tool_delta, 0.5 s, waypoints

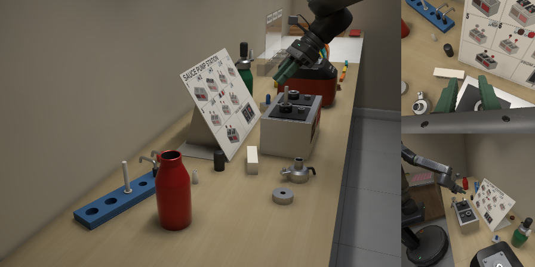R 219 299 1069, -67 74 -7, -11 0 99, 30. Base. Camera 540, -2 40 92, 100 4 0

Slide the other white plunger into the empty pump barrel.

R632419617501500499500 B500500500
